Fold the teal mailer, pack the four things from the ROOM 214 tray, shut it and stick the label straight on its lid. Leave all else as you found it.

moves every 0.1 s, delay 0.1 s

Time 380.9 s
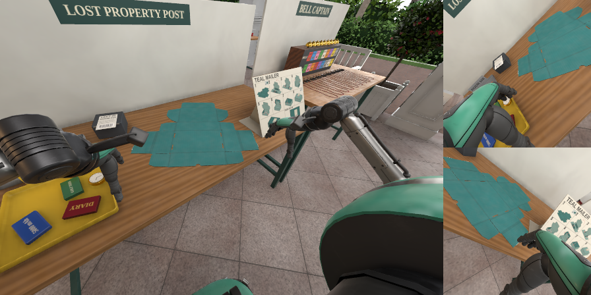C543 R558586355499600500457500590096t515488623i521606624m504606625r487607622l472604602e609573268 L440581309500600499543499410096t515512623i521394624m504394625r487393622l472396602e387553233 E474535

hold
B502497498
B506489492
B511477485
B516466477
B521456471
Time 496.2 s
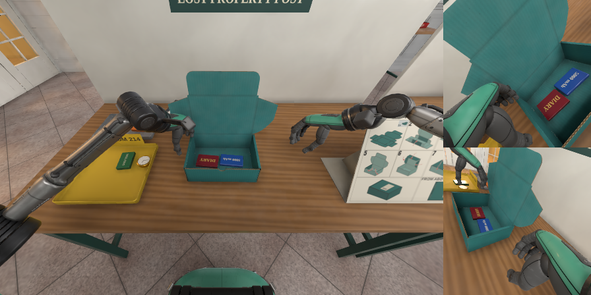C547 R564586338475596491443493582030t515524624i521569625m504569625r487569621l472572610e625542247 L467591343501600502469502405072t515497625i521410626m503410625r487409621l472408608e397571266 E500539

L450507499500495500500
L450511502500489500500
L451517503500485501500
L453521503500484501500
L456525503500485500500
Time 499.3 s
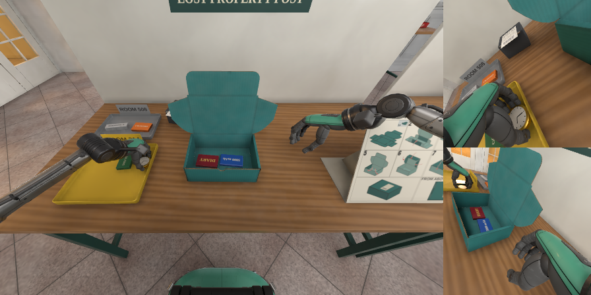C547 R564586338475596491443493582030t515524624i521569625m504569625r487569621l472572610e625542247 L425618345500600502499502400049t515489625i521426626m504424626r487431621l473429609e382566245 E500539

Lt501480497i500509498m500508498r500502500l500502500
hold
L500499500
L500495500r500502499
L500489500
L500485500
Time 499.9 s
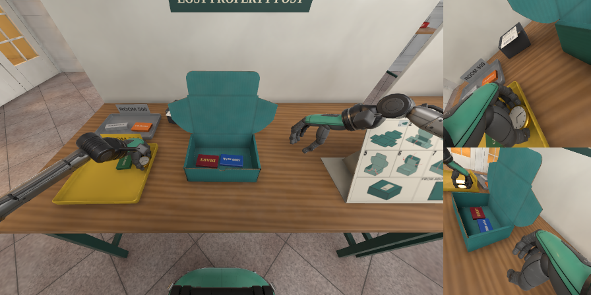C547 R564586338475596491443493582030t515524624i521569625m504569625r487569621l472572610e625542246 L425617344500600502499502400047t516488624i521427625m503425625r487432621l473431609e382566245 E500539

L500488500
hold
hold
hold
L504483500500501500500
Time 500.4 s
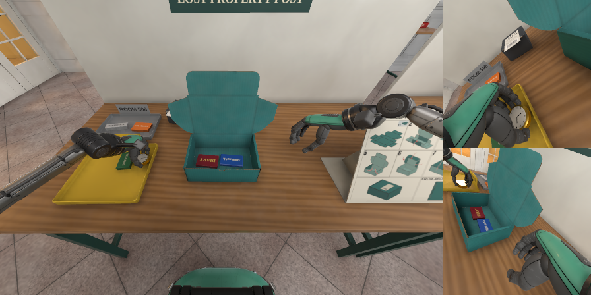C547 R564586338475596491443493582030t515524624i521569625m504569625r487569621l472572610e625541246 L425613345500600503499503400047t516488624i521427625m503425625r487432621l473431609e382565245 E500539

L511466500500503500500
L523460501500505500500
L535465502500508499500t499481497
L543472503500510500500
L548478504499511500500
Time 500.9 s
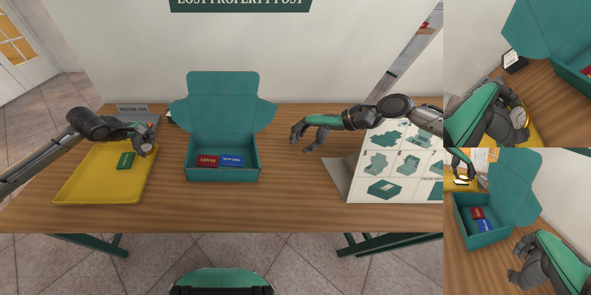C547 R564586338475596491443493582030t515524624i521569625m504569625r487569621l472572610e625542247 L436598345501600503490503401047t515487624i521427625m503425625r487432621l473431609e383564250 E500539

L551484504499510500500
L552489503500508499500
L553493501
L553496500500499500500
L553499500500495500500
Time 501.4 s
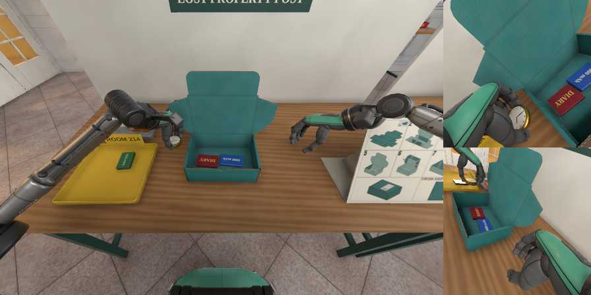C547 R564586338475596491443493582030t515524624i521569625m504569625r487569621l472572610e625542247 L463591346501600502477502403047t515487624i521427625m503425625r487432621l473431609e396571265 E500539

L553500499500493500500
L554500498501493499500e540506525
L553501498500493500500
L553502499500493500500
L552504499500493500500
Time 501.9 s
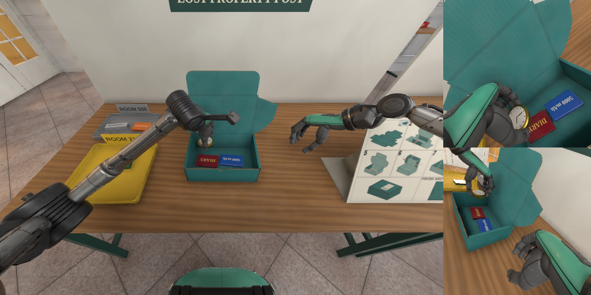C547 R564586338475596491443493582030t515524624i521569625m504569625r487569621l472572610e625541247 L491591346500600502489502401047t515487624i521427625m503425625r487432621l473431609e417575279 E500539

L547514498500493500500
L540526498500494500500
L525540499
L510546500501499499500e504512490
L501538500e497509491
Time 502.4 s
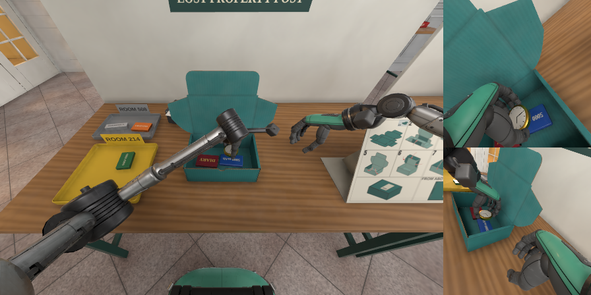C547 R563586338475596491443493582030t515524624i521569625m504569625r487569621l472572610e625541246 L511605345500600502498502400047t515487624i521427625m503425625r487432621l473431609e436579283 E500539

L499524500
L499513499
L500508499
L500504500
hold
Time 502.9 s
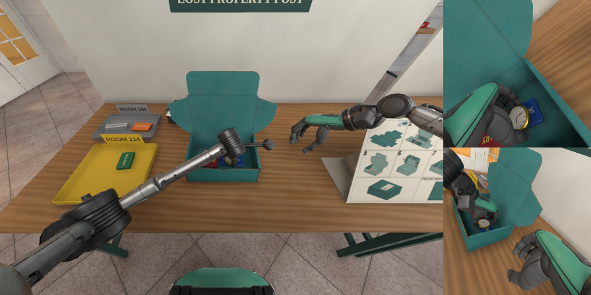C547 R564586338475596491443493582030t515524624i521569625m504569625r487569621l472572610e625542247 L511615345501600503498503400047t515487624i521427625m503425625r487432621l473431609e436582279 E500539

hold
Lt500490499i499505499m501504499r500501500
Lt499500500i500501500m500501500r500500501
Lt500501500i500499500m500499500r500499500l500499500
Lt500501500i500498500m500498500r500498500l500498500
Lt500501500i500497500m500497500r500497499l500497500
Lt500502500i500497500m500497500r500497500l500496500
Lt500507500i500489500m500491500r500487500l500487500
Lt500506500i500489500m500491500r500485501l500484500
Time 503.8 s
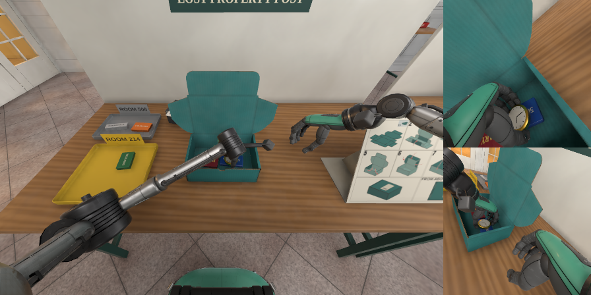C547 R564586338475596491443493582030t515524624i521569625m504569625r487569621l472572610e625542247 L511615345501600503498503400053t515491624i521424625m504421626r487429621l473428609e436582279 E500539

Lt500502500r500486500
Li500497500
Ll500497499
hold
hold
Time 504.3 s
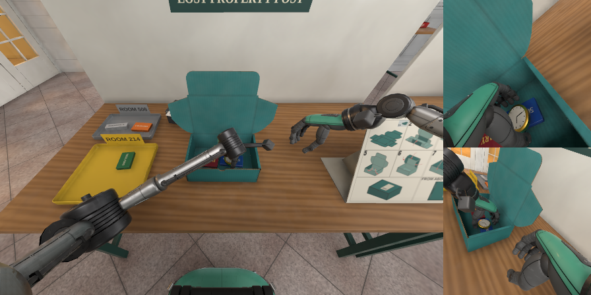C547 R564586338475596491443493582030t515524624i521569625m504569625r487569621l472572610e625542247 L511615345501600503498503400067t515495624i521413626m504413626r487412621l473411609e436582279 E500539

L500498500
L500493500
L500485500
L499473499
L497458499
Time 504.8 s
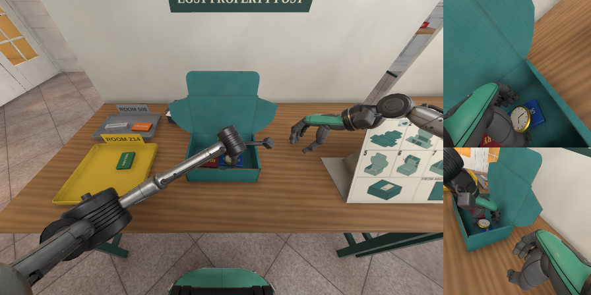C547 R564586338475596491443493582030t515524624i521569625m504569625r487569621l472572610e625542246 L511612345501600503498503400067t515495624i521413626m504413626r487412621l472409609e436581280 E500539

L488452499500502501500
L473459498500504501500e478487507
L458473497499505500500
L448486497499507500500
L445495496500508500500
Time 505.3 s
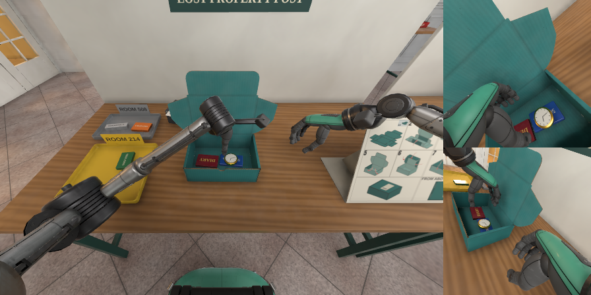C547 R563586338475596491443493582030t515524624i521569625m504569625r487569621l472572610e625541246 L501592345500600503494503400067t515495624i521413626m504413626r487412621l472409609e427576283 E500539

L444499496500508500500
L445499496500507500500
L445499496500507500500
L446500496500510501500e454483469
L446501497500514501500
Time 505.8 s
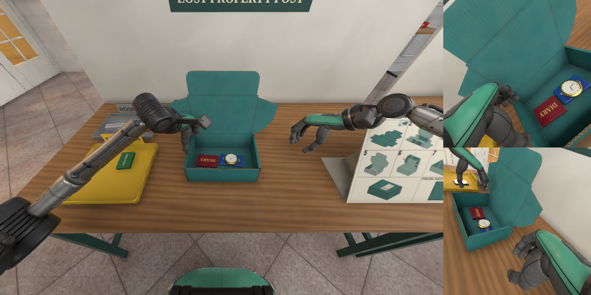C547 R564586338475596491443493582030t515524624i521569625m504569625r487569621l472572610e625541246 L472591343501600503480503402067t515495624i521413626m504412626r487412621l472409609e403574269 E500539

L450502499499516500500
L457503500499518500500
L464504501500519500500
L469504502500519500500
L471504502500519500500
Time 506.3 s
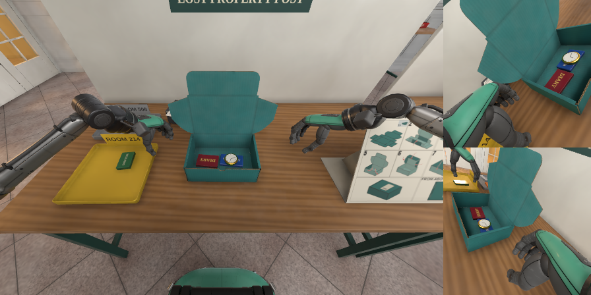C547 R564586338475596491443493582030t515524624i521569625m504569625r487569621l472572610e625542247 L448592342501600502452502412067t515495624i521413626m504412626r487412621l472409609e385564255 E500539

L471504501500519500500
L471505501500519500500
L472506501500519500500
L472507501500519500500
L472508501500519501500
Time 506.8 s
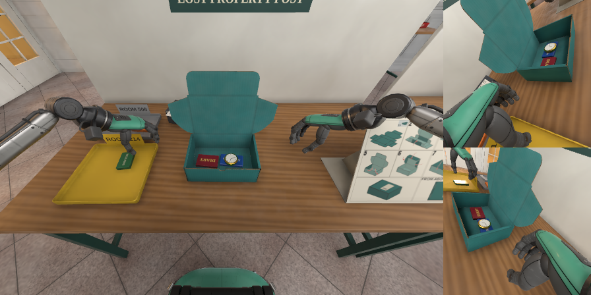C547 R564586338475596491443493582030t515524624i521569625m504569625r487569621l472572610e625542247 L432595343502600501425503434067t515495624i521413626m504412626r487412621l472409609e381559251 E500539

L473509502500520501500
L473510502500520500500
L472512501500519500500
L472513501500519501500
L472514501500519501500
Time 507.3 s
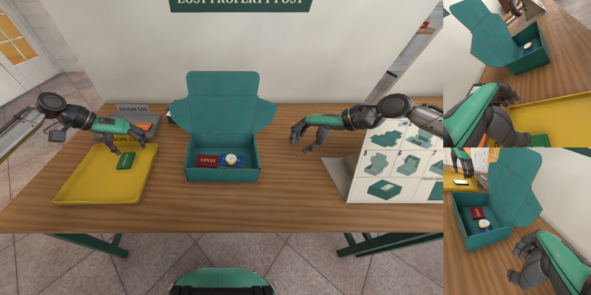C547 R564586338475596491443493582030t515524624i521569625m504569625r487569621l472572610e625542246 L418600344503600501407503464067t515495624i521413626m504412626r487412621l472409609e384561256 E500539

L472514502500519501500
L478510501500515501500
L489505501500508500500
L497501500
hold
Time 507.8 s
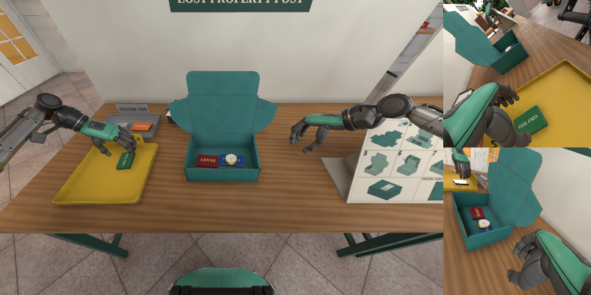C547 R564586338475596491443493582030t515524624i521569625m504569625r487569621l472572610e625541246 L406606345503600500400503491067t515495624i521413626m504412626r487412621l472409609e389561264 E500539

hold
L498516500500499501500
L497531501
L498532501500499500500
L499522500
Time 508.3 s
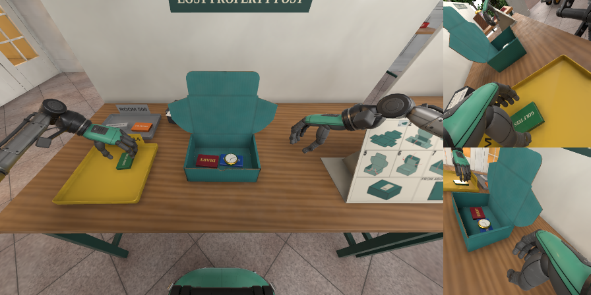C547 R564586338475596491443493582030t515524624i521569625m504569625r487569621l472572610e625542247 L405612345502600500401502490067t515495624i521413626m504412626r487412621l472409609e390563265 E500539

L499512499
hold
hold
Lt501500500
Lt501496500i500502500m500503500r500503500l500505501
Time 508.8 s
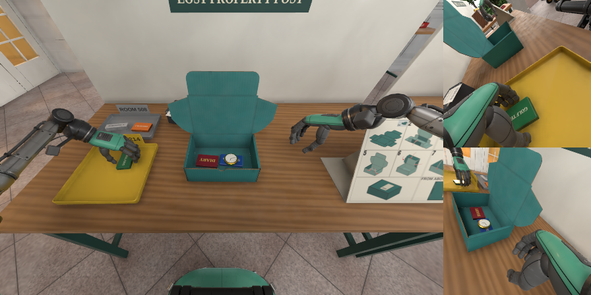C547 R564586338475596491443493582030t515524624i521569625m504569625r487569621l472572610e625542247 L405618345502600500401502489067t514495624i521413626m504412626r487412621l472409609e391565265 E500539

Lt501491500i500508500m500508500r500509500l500510501
L500501500t501487500i500512500m500512500r500512500l500513500
Lt501487501i500512500m500512500r500512500l500510500
Lt500488500i500505500m500506500r500505500l500503500
Lt500501500m500501500r500505500l500504500
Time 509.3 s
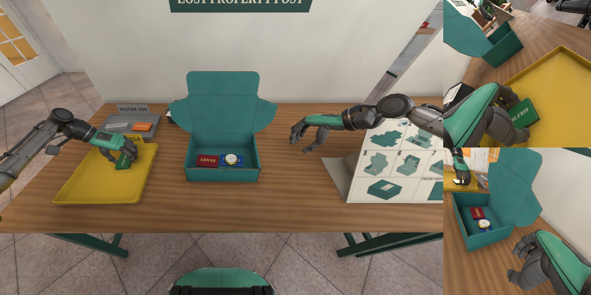C547 R564586338475596491443493582030t515524624i521569625m504569625r487569621l472572610e625542247 L405618345502600500401502489047t515487625i521425626m504425626r487425621l473424609e391565265 E500539

Lt500494499i500503499m501501499r501501500l500504500
Lt501487498i500507498m501503498
Lt501481497i500508498m500504498r500502500
Lm500504499
Lt501482497i499509499m500505499l500502500
L501499500
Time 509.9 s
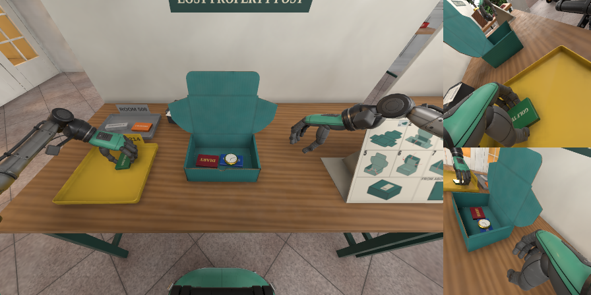C547 R564586338475596491443493582030t515524624i521569625m504569625r487569621l472572610e625542247 L405618345502600500401502489045t515486624i521426625m504425625r487426622l473428610e391565265 E500539

L501496500r501503499
L500489500m500506499
L499484500
L500488499
hold
